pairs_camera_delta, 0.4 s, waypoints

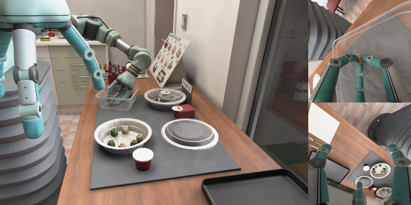R -146 -9 288, -2 91 41, -29 -40 87, 142, tips 0 -82 147, 71 41 147, -71 41 147. L -190 -8 970, -58 81 -2, -15 -8 99, 15, tips 0 17 147, 13 -8 146, -14 -7 147. Base. Camera 425, 2 -91 -41

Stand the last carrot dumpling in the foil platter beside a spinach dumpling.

R: position x=+0 y=+0 z=+0 | L: position x=+0 y=+0 z=+0 grip=-1 thumb thumb_x=+0 thumb_y=+1 thumb_z=-1 index index_x=+2 index_y=-1 index_z=-1 middle middle_x=+0 middle_y=-1 middle_z=-1 | base forward=+0 left=+0 turn_left=+0.0
